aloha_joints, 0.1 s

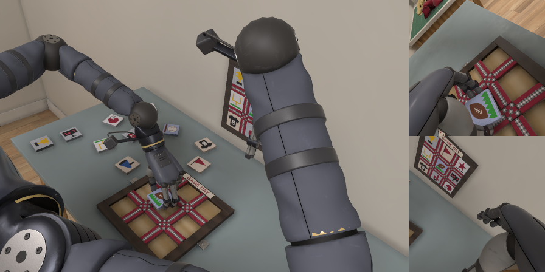R joints 119 71 -75 117 -89 98 -135, 437 -313 376, 0 0 -100, 100 0 0, 96, tips 15 -12 123, 21 106 124, 4 106 125, -13 107 122, -28 104 102. L joints 91 20 -107 103 104 -40 -27, 405 -70 50, -1 1 -100, 19 98 1, 53, tips 15 -10 125, 24 -78 126, 6 -78 125, -10 -41 61, -22 -40 55. Torso joints 633. Camera 9 -491 721, 63 47 -62, 64 -77 7
[1.587, 0.354, -1.860, 1.801, 1.818, -0.701, -0.474, 0.55, 0.015, -0.010, 0.125, 0.024, -0.078, 0.126, 0.006, -0.078, 0.125, -0.010, -0.041, 0.061, -0.022, -0.040, 0.055, 2.083, 1.245, -1.306, 2.041, -1.546, 1.714, -2.350, 1.00, 0.015, -0.012, 0.123, 0.021, 0.106, 0.124, 0.004, 0.106, 0.125, -0.013, 0.107, 0.122, -0.028, 0.104, 0.102, 0.633]

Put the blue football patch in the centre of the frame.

[1.591, 0.306, -1.912, 1.791, 1.701, -0.613, -0.289, 0.40, 0.015, -0.014, 0.125, 0.024, -0.076, 0.126, 0.006, -0.075, 0.125, -0.010, -0.041, 0.061, -0.022, -0.040, 0.055, 2.081, 1.246, -1.308, 2.046, -1.548, 1.711, -2.347, 1.00, 0.015, -0.012, 0.123, 0.021, 0.106, 0.124, 0.004, 0.106, 0.125, -0.013, 0.107, 0.122, -0.028, 0.104, 0.102, 0.634]
